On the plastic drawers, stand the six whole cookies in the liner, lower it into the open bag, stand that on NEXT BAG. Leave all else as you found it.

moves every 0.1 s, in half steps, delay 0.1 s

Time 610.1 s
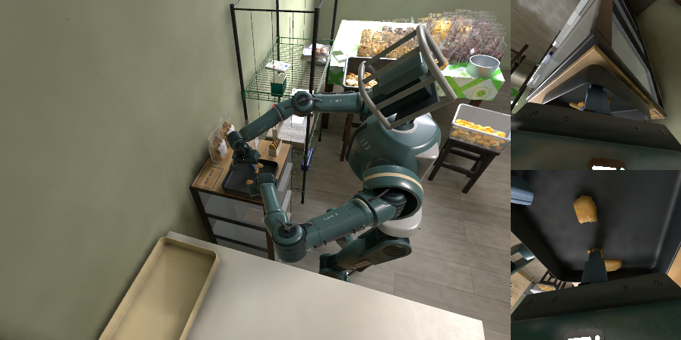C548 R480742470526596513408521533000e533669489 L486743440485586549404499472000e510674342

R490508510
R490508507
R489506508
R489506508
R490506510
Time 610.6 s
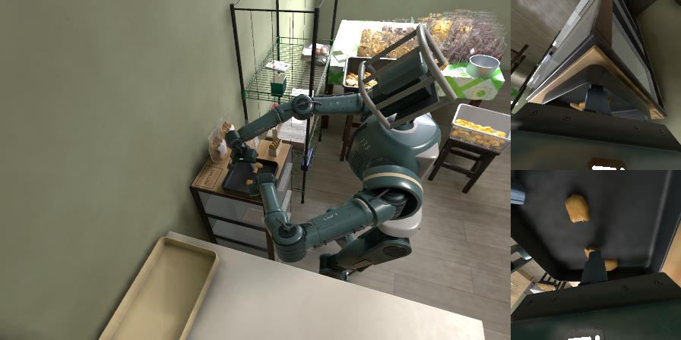C548 R478742472527596513408521534000e533672486 L486743440485586549404499472000e510674342

R490506510
R491506511
R491506511
R492506513
R497506510
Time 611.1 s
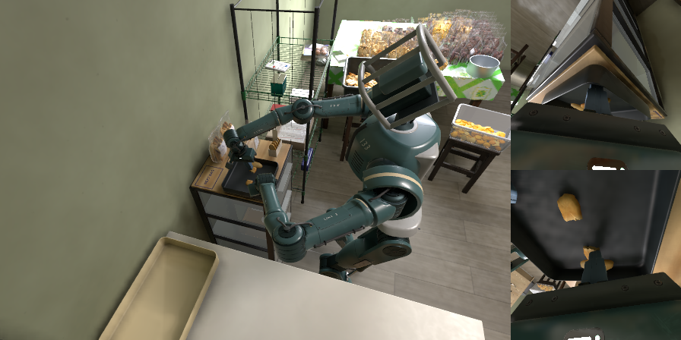C548 R476742473527596513408521534000e533675483 L486743440485586549404499472000e510674342

R503506508
R507506507
R509506506
R511506505
R510504503 L498510497
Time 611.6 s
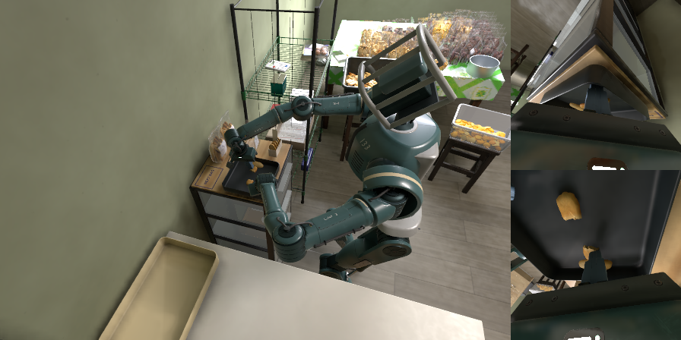C548 R477742474526596513408521534000e533673486 L486743440486586549404500472000e510674342

R507504503 L498510497
hold
hold
R502494503500500500500
R503484505498500504500
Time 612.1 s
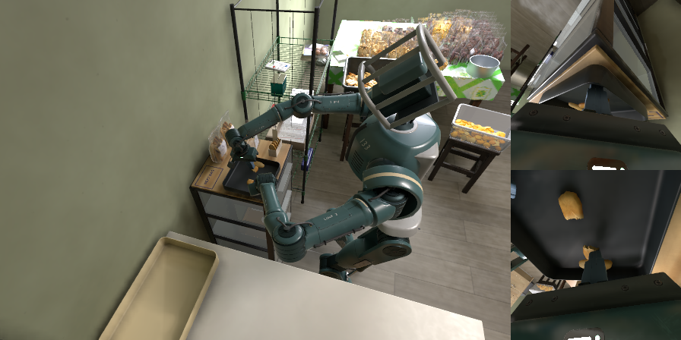C548 R478742474526596513408521534000e533671489 L486743440486586549404500473000e510674342

R506476508493500515500
R510472510489502525500
R513470511485502528500
R514472510484502526500
R512478506488502521500
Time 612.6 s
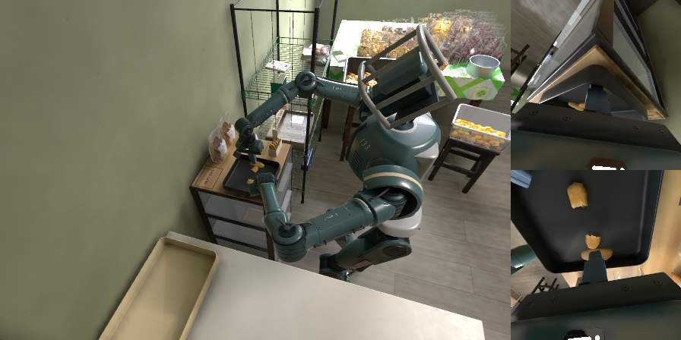C548 R481735477508600505406506533000e538658506 L486743440486586549404500473000e510674342

R507488503494502512500
hold
hold
hold
hold
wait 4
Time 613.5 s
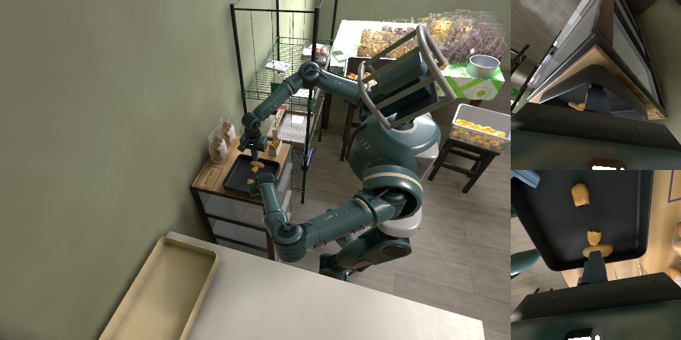C548 R482733477500600501406500534000e542653514 L486743440486586549404500472000e510674342

hold
R497502500
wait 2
R499502498
R495508493504500492500
R490514490507500483500
R484520482511500475500
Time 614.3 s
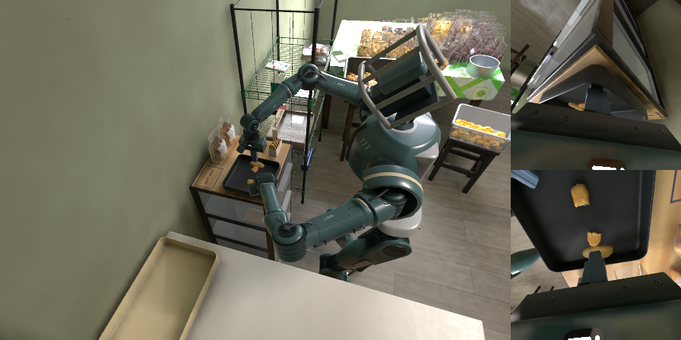C548 R482734476504600502406503534000e541654512 L486743440486586549404500472000e510674342

R485524479513502471500
R488526479511502475500
R491522484509500481500
R494518492506500491500
R495516496502500496500
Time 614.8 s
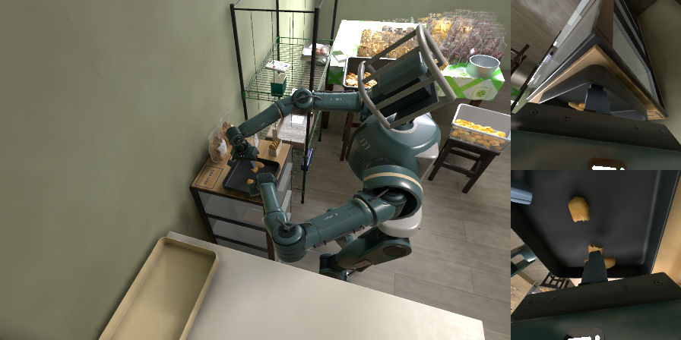C548 R479739471526596511409520536000e534668491 L486743440486586549404500472000e510674342

R497512502
hold
R498500501
hold
hold
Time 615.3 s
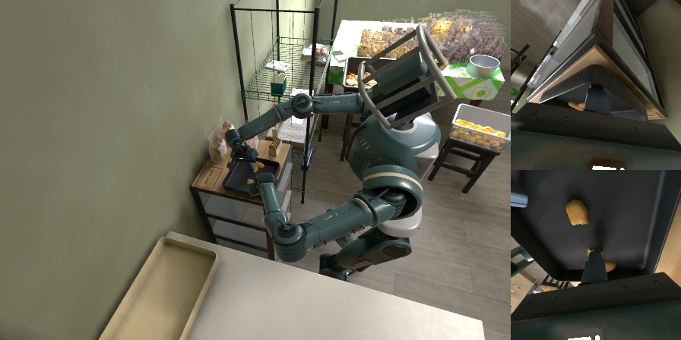C548 R479741471527596511409521536000e533671488 L486743440486586549404500472000e510674342

hold
R498508501
R498512501
R499510498
hold
hold
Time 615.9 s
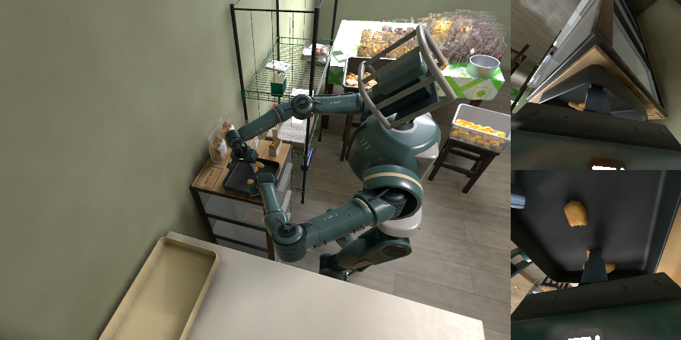C548 R478742471526596511409521536000e533672487 L486743440486586549404500472000e510674342

hold
R500506500
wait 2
R503506500
R506506501
R508506501
R510506500
R511506502
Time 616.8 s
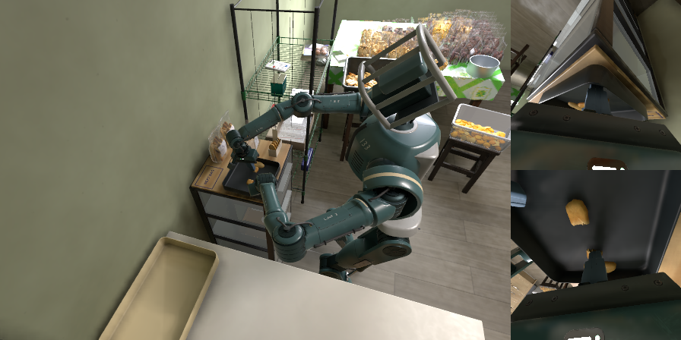C548 R479742471526596511409520536000e533671489 L486743440486586549404500472000e510674342

R511506502
R511508502
R513508501
R514508502
R512508503
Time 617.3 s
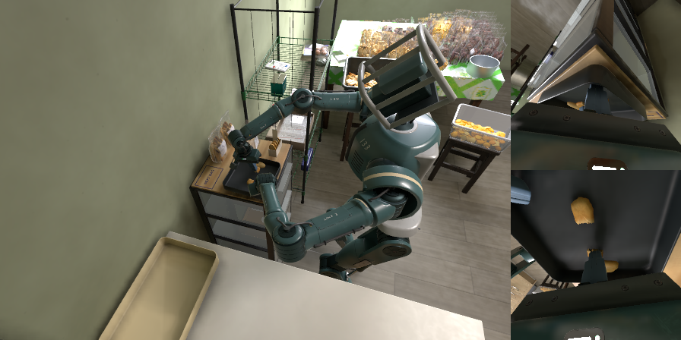C548 R482742471526596511409520536000e534668492 L486743440486586549404500473000e510674342

R511508502
R511508502
hold
R505508504
hold
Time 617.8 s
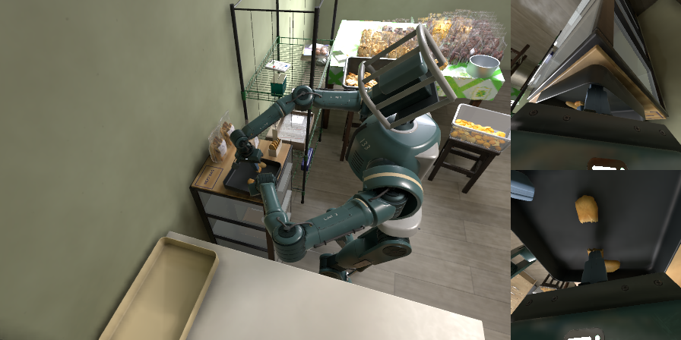C548 R483742471526596511409520536000e534667495 L486743440486586549404500473000e510675342

hold
R502504503
R501502502
R500498500
R499498498500502503500
R499498498496502508500
R499498498492502513500
R499498498492502516500
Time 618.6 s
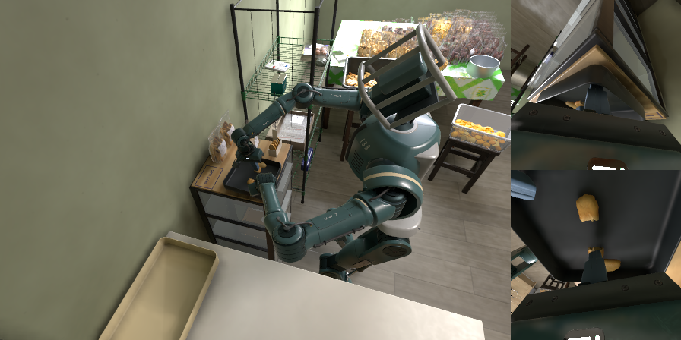C548 R484742471522597509409518537000e535666497 L486743440486586549404500473000e510674342

R499500498490500514500e513472535
R500500500490500514500
R500502500490502514500
R500502500492502516500
R499500498492502516500
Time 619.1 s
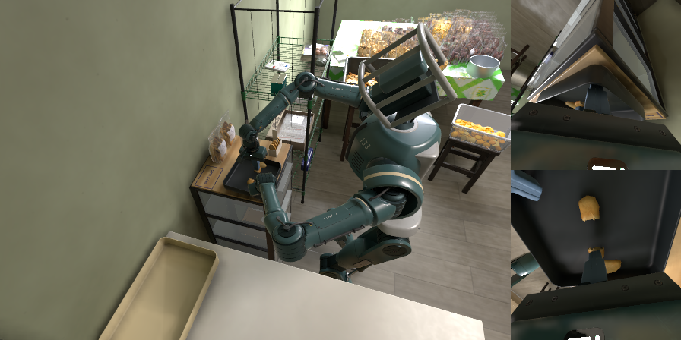C548 R484741471508600501407507537000e538659506 L486743440486586549404500473000e510674342

R502500499490502514500
R500502500491502511500
R500506500495500506500
R499508498
hold
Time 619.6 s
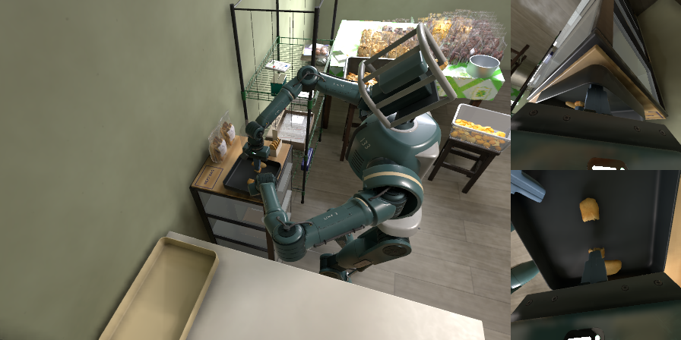C548 R484742470498600495407500537000e541657513 L486743440486586549404500473000e510674342

R497504500
hold
R500502500
hold
R498504501
R498506501
hold
R500508500
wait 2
R498508501
R495508503
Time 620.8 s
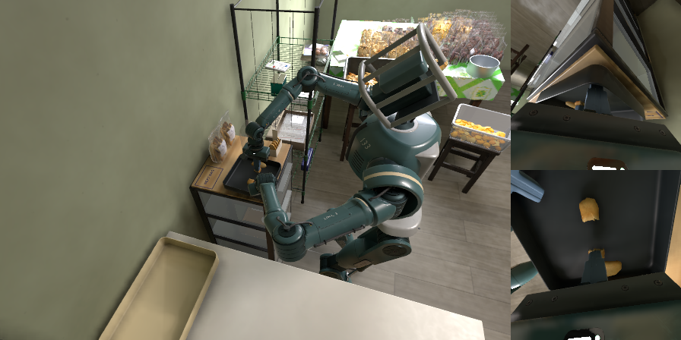C548 R484742470498600495407500537000e541657513 L486743440486586549404500472000e510674342

R492508503
R491508504
R492506506
R492506506
R492506506
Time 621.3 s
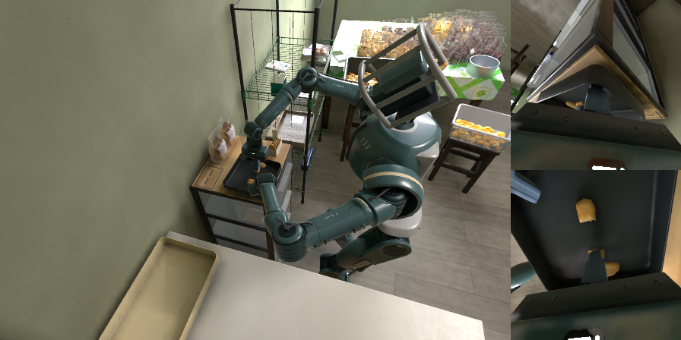C548 R482742471498600495407500537000e540658513 L486743440486586549404500472000e510674342

R492506506
R490506507
R490506507
R492506506
R493508505
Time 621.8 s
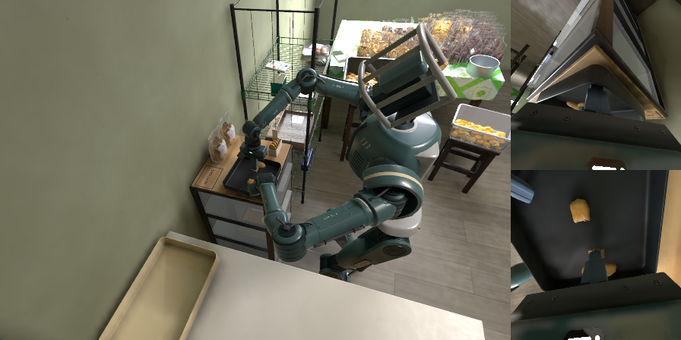C548 R481742472498600495407500537000e540659512 L486743440486586549404500472000e510674342

hold
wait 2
R500506500
R503506500500502500500
R506506501
R509506499
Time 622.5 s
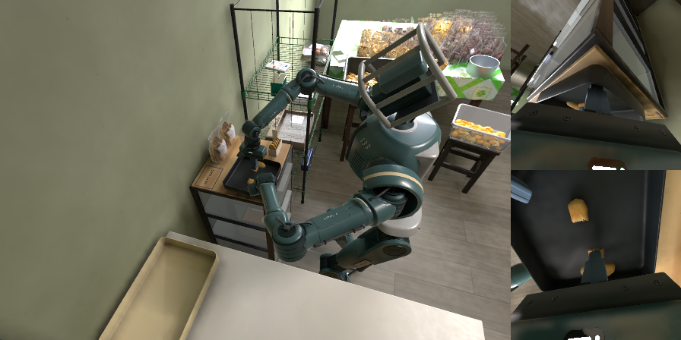C548 R480742473498600495407500538000e540659513 L486743440486586549404500472000e510674342

R512508499
R512508499
R512508499
R512508499
R512508499
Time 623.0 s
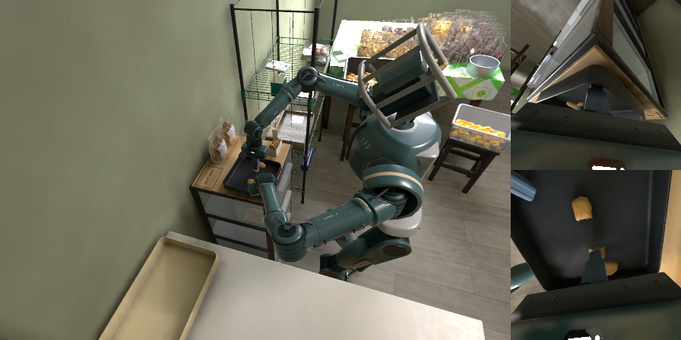C548 R482742472497600495408499538000e541658514 L486743440486586549404500472000e510674342

R509508499
R507508500
hold
hold
R502506496500502497500
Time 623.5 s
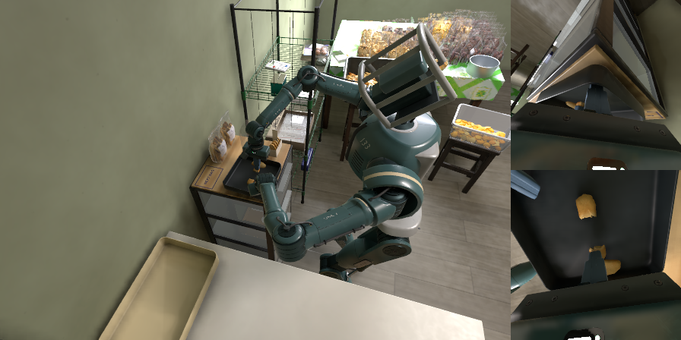C548 R484742472497600495407499538000e541657514 L486743440486586549404500472000e510674342

R503506493
R505506489
R507506490
R510506490
R513506493
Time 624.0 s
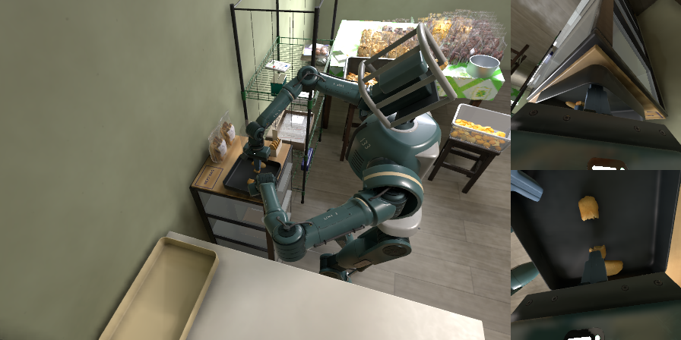C548 R484742471498600495408500539000e541657514 L486743440486586549404500472000e510674342

R511506495
R509508496
R508506497
hold
hold
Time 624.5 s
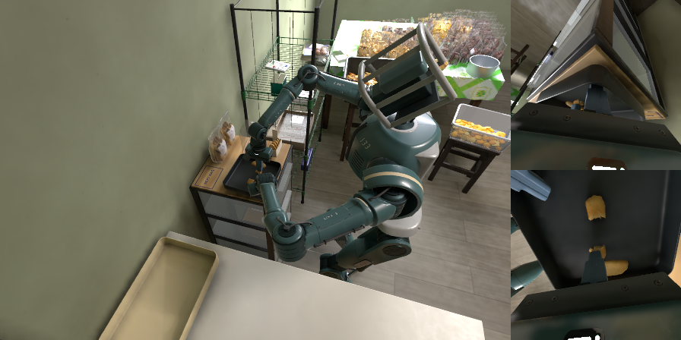C548 R487742469498600495408500539000e541656514 L486743440486586549404500472000e510674342

hold
R500506503
R499506506
R496506508
R491506509
R489506508
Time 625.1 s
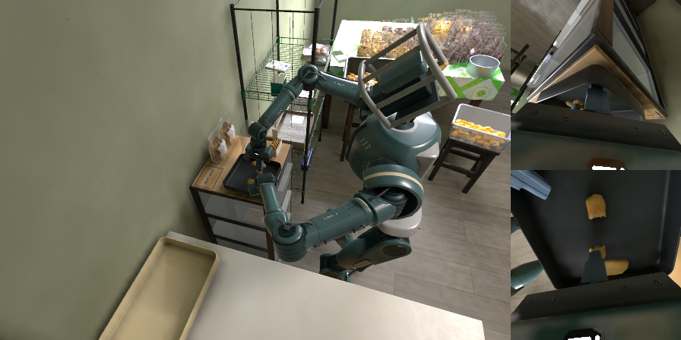C548 R487742470498600495408500539000e542656515 L486743440486586549404500472000e510674342

R490508507500500500500
R490508507
R489506508
R489506508
R489506508
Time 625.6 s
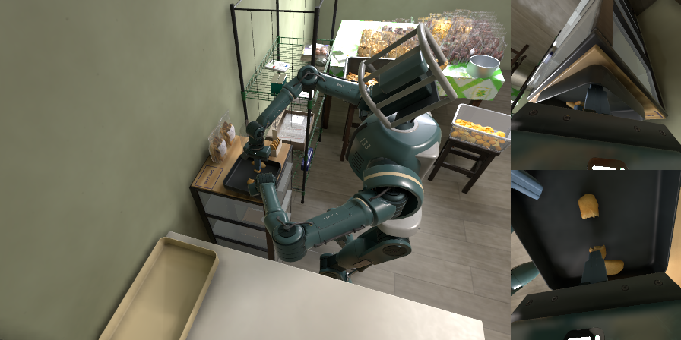C548 R484742471498600495408500539000e541658514 L486743440486586549404500472000e510674342

R490506507
R490508507
R490508507
R490506507
hold
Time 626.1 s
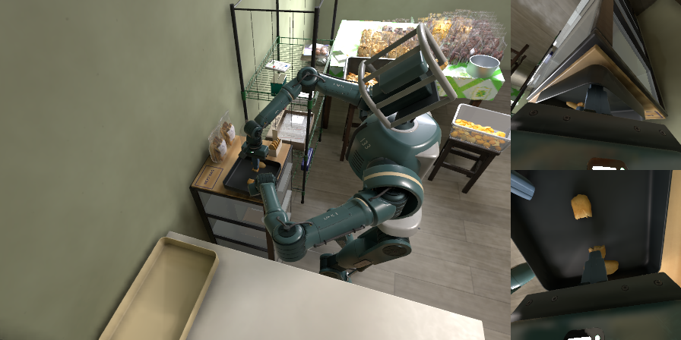C548 R482742473498600495408500539000e541659514 L486743440486586549404500472000e510674342

hold
hold
R499506498500504500500
R499506496500508500500
R500506493500512500500
R502506489500516500500
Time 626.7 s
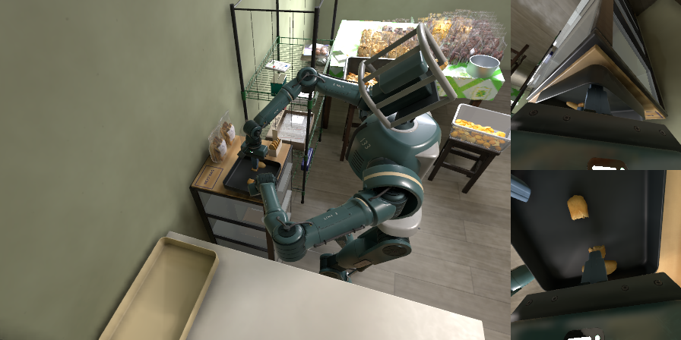C548 R481742473498600495409500542000e541659514 L486743440486586549404500472000e510674342

R503506488500524500500
R506506488499532498500
R509508489499538498500
R510508490499538498500
R510508490499534498500
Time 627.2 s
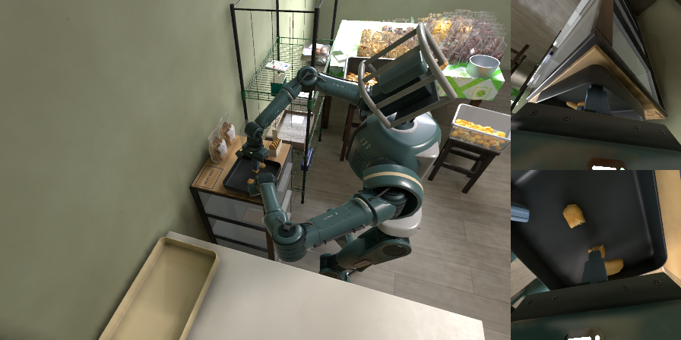C548 R482742471496600496422499562000e541657512 L486743440486586549404500472000e510674342

R509508491499528498500e499490491
R505508494499516498500
hold
hold
R503506498500506497500
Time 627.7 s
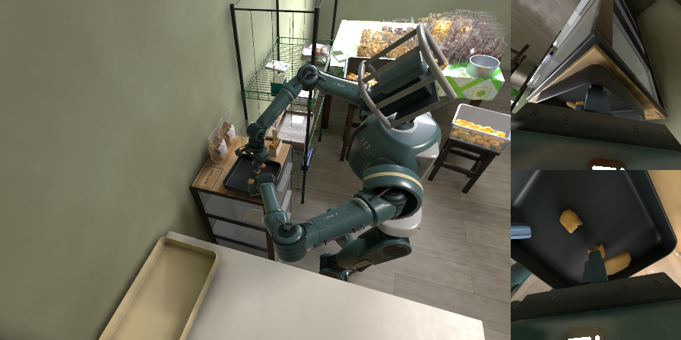C548 R484742470495600496436500577000e541654511 L486743440486586549404500472000e510674342

R505506497500514497500
R505506497499518498500
R508506497500520500500
R508508497500522500500
R506506498499518498500e501504504
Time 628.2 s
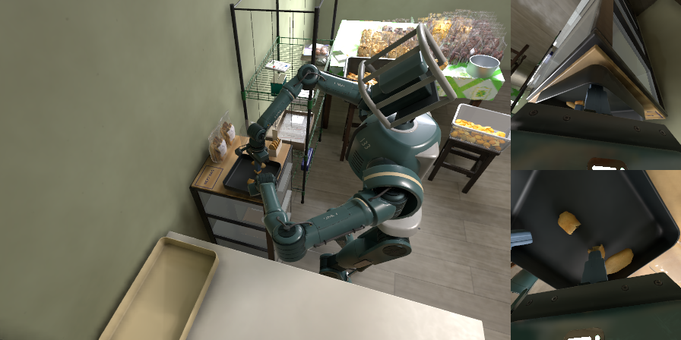C548 R484742469495600497445500584000e541653511 L486743440486586549404500472000e510674342

R503502498499510498500
R502496499e501508509
R499494498501494494500
R497496500500484490500
R496496498502470486500
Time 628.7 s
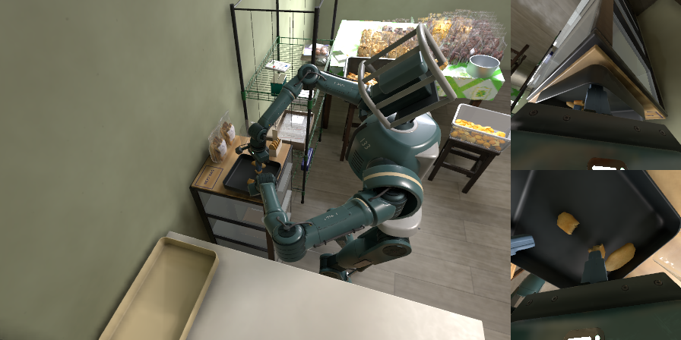C548 R485741469496600498451500587000e541655512 L486743440486586549404500472000e510674342

R494494499503458480500
R493492497506446474500
R493492500506440471500
R493492500503446473500
R494496502502456479500
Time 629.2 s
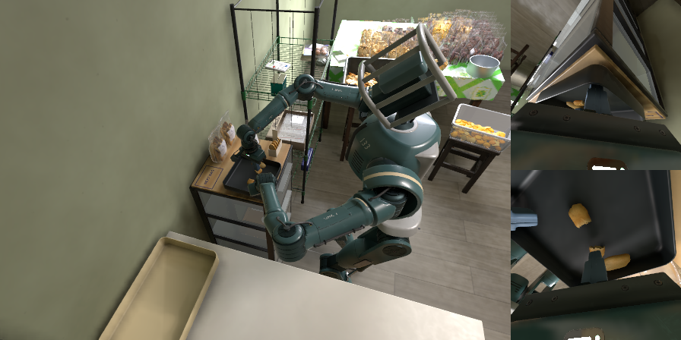C548 R484739469517599504422511561000e536662502 L486743440486586549404500472000e510674342

R496502501502470486500
R497508500503482490500
R498508501502492496500
hold
hold
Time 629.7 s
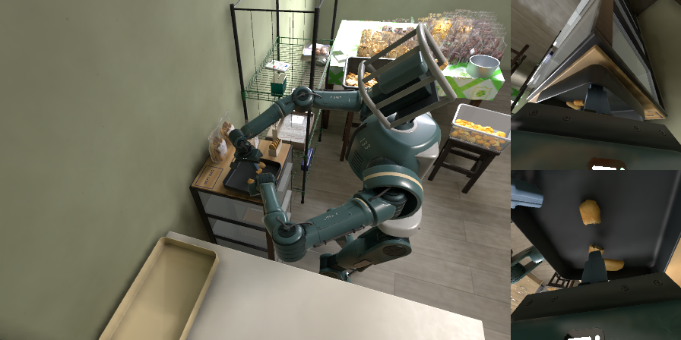C548 R483740469528596510411521540000e534667493 L486743440486586549404500472000e510674342

hold
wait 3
R499504498
R499508498
R499512498
R499510498
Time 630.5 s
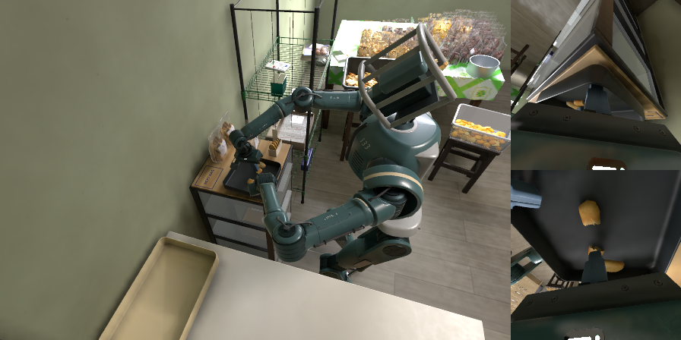C548 R483741469527596511411521541000e534668493 L486743440486586549404500472000e510674342

R499508498
R500508500
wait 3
R500506500
hold
hold
R498506504
R499506508
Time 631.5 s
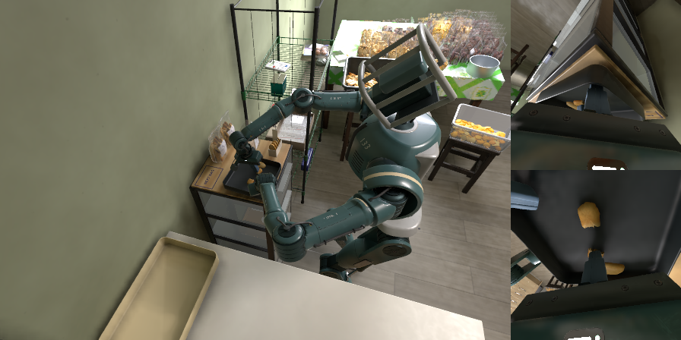C548 R483742469527596511411521541000e534669493 L486743440486586549404500472000e510674342

R499506513
R499506516
R498506514
R494506512
R491506511
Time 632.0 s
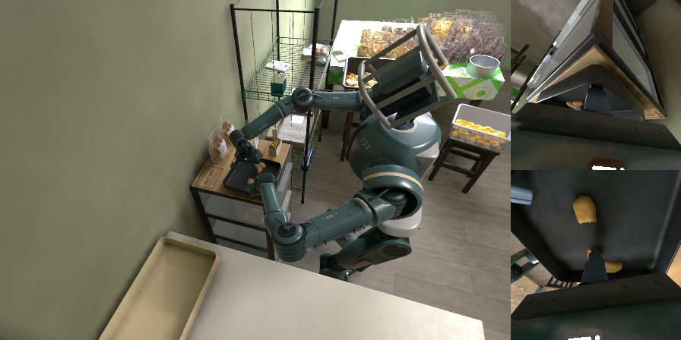C548 R483742471527596510411521540000e534669494 L486743440486586549404500472000e510674342

R490506510
R491506509
R491504509
R490504510
R490504507
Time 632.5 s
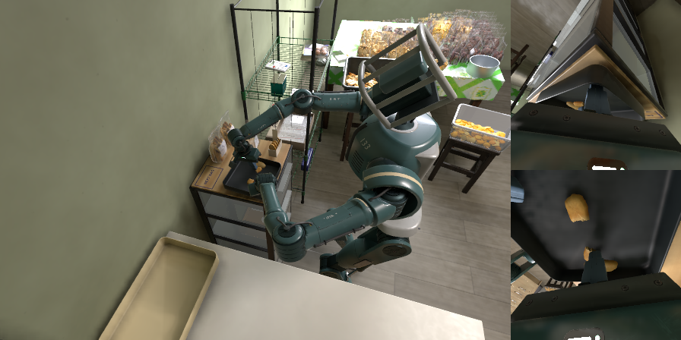C548 R481742473527596510411521541000e534670493 L486743440486586549404500472000e510674342

R490504507
R492504506
hold
R497504502
hold
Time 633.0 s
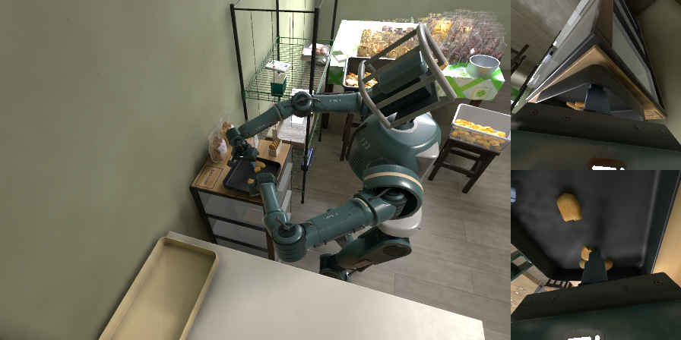C548 R479742474527596510411521541000e534672491 L486743440486586549404500472000e510674342

hold
R498498501
R498490501501500502500
R502488499501500509500
R507492495502498516500
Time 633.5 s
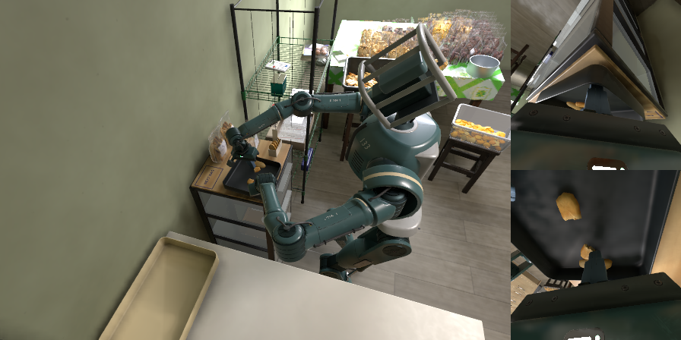C548 R479741475527596511411520541000e534671491 L486743440486586549404500472000e510674342

R510496493504498526500
R515498490505498538500
R519500489506498543500e523430550
R521500488505498541500
R516502488503498532500
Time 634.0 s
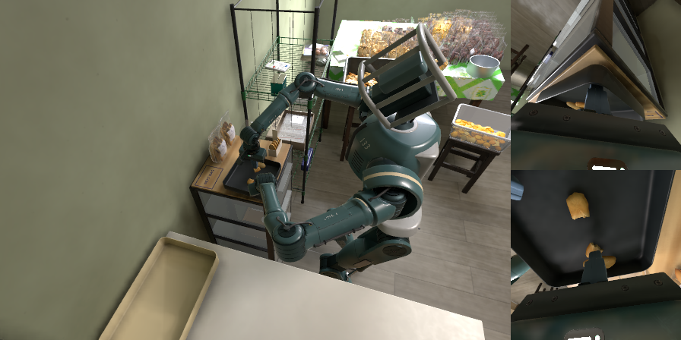C548 R482740473499599516408493539000e538656505 L486743440486586549404500472000e510674342

R511504492501498522500
R505508497501498512500
R502508499
R500508500
hold
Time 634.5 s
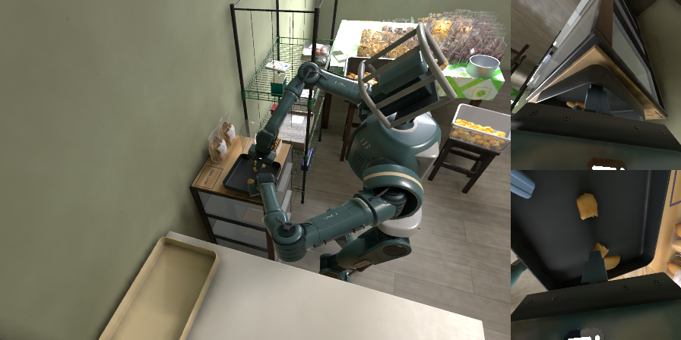C548 R485741471480597517411475537000e540650508 L486743440486586549404500472000e510674342

hold
hold
R499502498
R499504498
R497506500
R498506501
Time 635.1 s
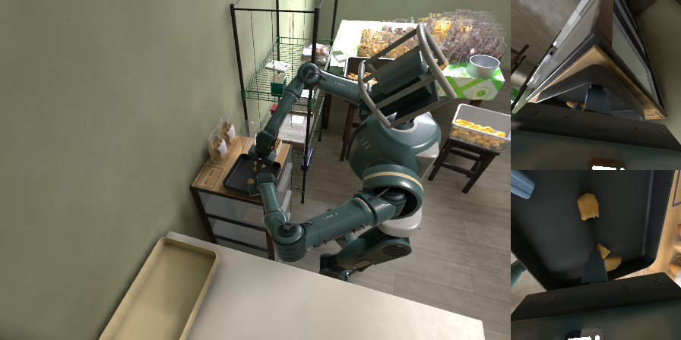C548 R485742471481597517410476537000e540650507 L486743440486586549404500472000e510674342

R500506500
R500506500
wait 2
R497504502
R495504503
R493504505
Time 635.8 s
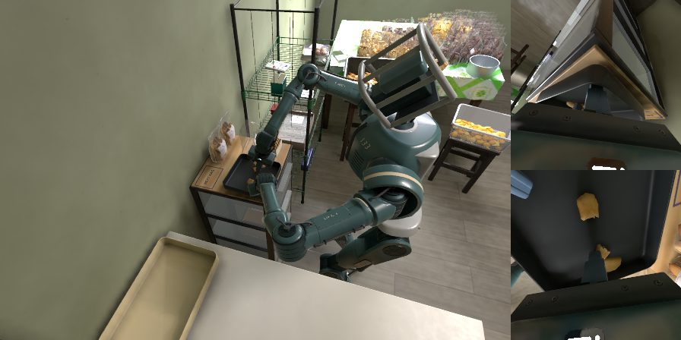C548 R484742471481597517410475537000e540651507 L486743440486586549404500472000e510674342

R492504506
R492504506
R492504506
R492504506
R492504506
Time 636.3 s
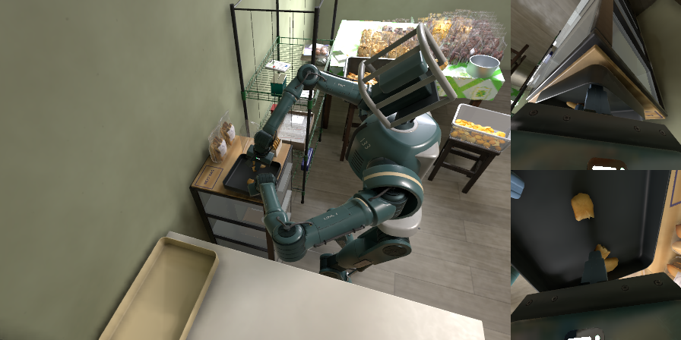C548 R483742472481597517410476537000e540652507 L486743440486586549404500472000e510674342

R492506506
R492506506
R491504504
R491504504
hold
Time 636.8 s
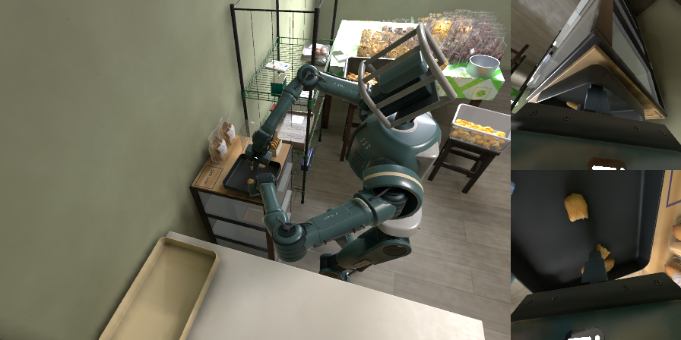C548 R481742473481597517410476537000e540652507 L486743440486586549404500472000e510674342

hold
R498504501
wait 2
R499504498
R502504496
R508504494
R514504492
R514504492
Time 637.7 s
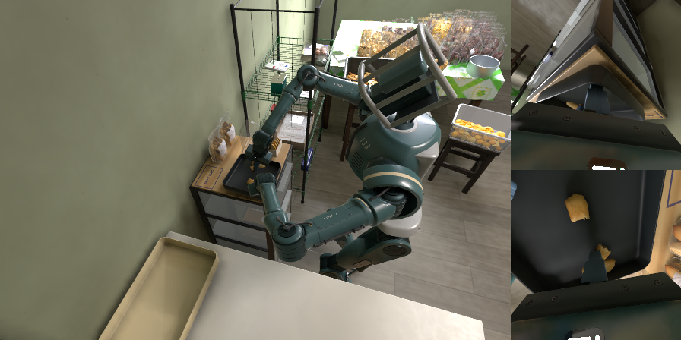C548 R482743472481597518411475537000e540652507 L486743440486586549404500472000e510674342

R513504493e502502506
R511502495e503506510
R509502496e501512512
hold
R502500499
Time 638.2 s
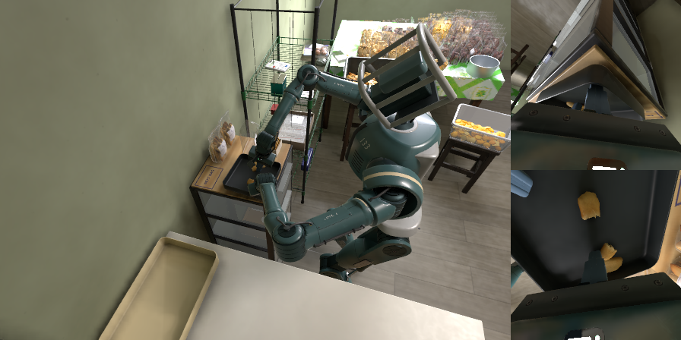C548 R485743471481597517410476537000e540653509 L486743440486586549404500472000e510674342

hold
hold
R498492501
R500486500
R497486500498500494500
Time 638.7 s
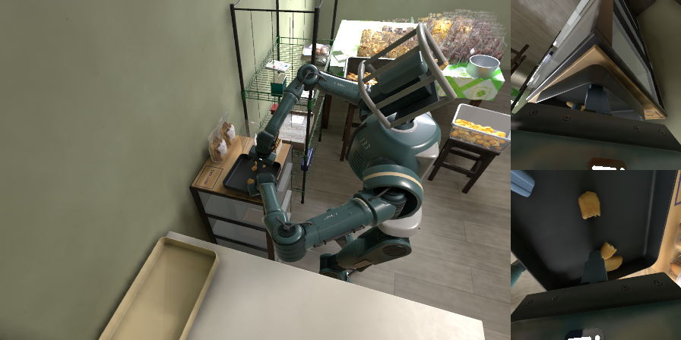C548 R485742471481597517410476537000e540653509 L486743440486586549404500472000e510674342

R491490501498502487500
R484494504497502475500
R479498505494502465500
R476500507494502460500
R475500506492502459500
